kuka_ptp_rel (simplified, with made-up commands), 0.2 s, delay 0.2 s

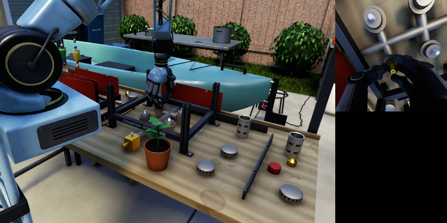R joints 5 46 28 109 -36 34 -124, 661 176 92, 0 0 -100, -98 18 0, 24, tips 0 -20 174, 30 12 174, 0 27 178, -30 11 174. Torso joints 669. Base. Camera -96 -614 544, 65 63 -42, 71 -71 3

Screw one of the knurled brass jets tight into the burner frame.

PTP_REL {A1 -3.79, A2 -1.13, A3 -5.24, A4 0.48, A5 6.71, A6 -1.89, A7 16.69}
GRIP(8.7)
